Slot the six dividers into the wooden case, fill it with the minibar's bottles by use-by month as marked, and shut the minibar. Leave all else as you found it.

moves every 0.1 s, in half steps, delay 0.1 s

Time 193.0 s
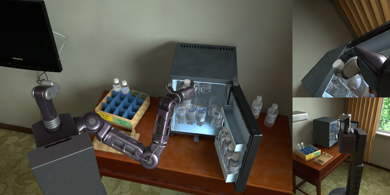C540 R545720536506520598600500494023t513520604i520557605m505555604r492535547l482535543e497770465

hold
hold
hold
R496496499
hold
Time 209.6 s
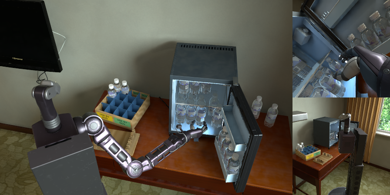C540 R567797543532506595595500468041t512512605i520566605m505566605r492534556l482533550e474801473

hold
hold
hold
R495500505
hold
hold
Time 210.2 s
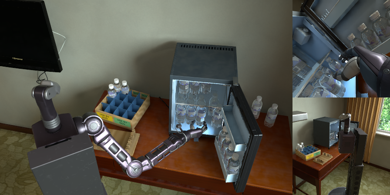C540 R567798543532506594595500468041t512512605i520566605m505566605r492534556l482533550e474801474

R498498502
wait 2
R517498505498508500500
R534498516496514501500
R530498541496512501500
R515498565
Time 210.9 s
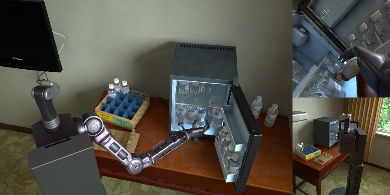C540 R573798549538508592592500462041t512512605i520566605m505566605r492534556l482533550e476802483

R505498576
R501498579
R499498581
R499498579
R503498567
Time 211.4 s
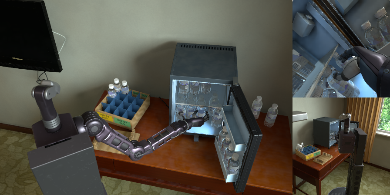C540 R574798569539508592592500461041t512512605i520566605m505566605r492534556l482533550e477800504

R507498556
R509498544
R508498534
R505498521
R501498508
